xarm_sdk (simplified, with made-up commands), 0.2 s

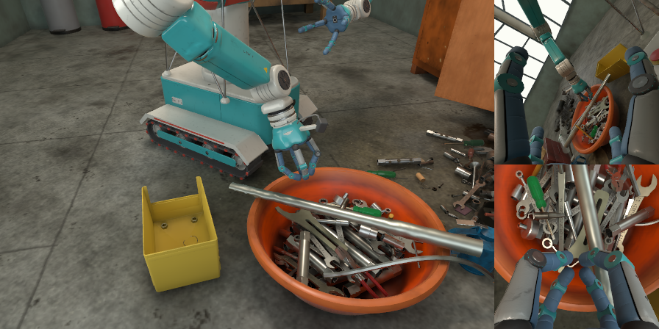R 472 -306 189, 43 -1 -90, -65 -69 -31, 15, tips 0 -15 122, 13 0 121, 0 13 121, -13 0 121. L 299 90 412, -8 -99 -7, -96 10 -25, 126, tips 0 73 123, 73 0 123, 0 -73 123, -73 0 123. Camera 758 -880 646, -51 65 -56, 80 60 -3
right.set_servo_cartesian([471.6, -305.8, 189.0, -161.2, -17.8, -49.1])
right.set_gripper_position(98)
right.move_thumb(0.0, -14.9, 121.7)
right.move_index(12.6, 0.0, 120.6)
right.move_middle(0.0, 13.1, 120.9)
right.move_ring(-13.0, 0.0, 120.8)
left.set_servo_cartesian([298.8, 90.4, 412.4, -105.7, -75.1, -169.5])
left.set_gripper_position(850)
left.move_thumb(0.0, 72.7, 123.1)
left.move_index(72.8, 0.0, 123.1)
left.move_middle(0.0, -72.8, 123.1)
left.move_ring(-72.8, 0.0, 123.1)

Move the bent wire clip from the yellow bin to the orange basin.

right.set_servo_cartesian([428.9, -336.9, 190.5, -161.4, -17.3, -52.0])
right.set_gripper_position(166)
right.move_thumb(0.0, -18.9, 123.5)
right.move_index(18.7, 0.0, 123.2)
right.move_middle(0.0, 18.7, 123.4)
right.move_ring(-19.6, 0.0, 123.3)
left.set_servo_cartesian([298.7, 90.4, 412.6, -105.7, -75.0, -169.4])
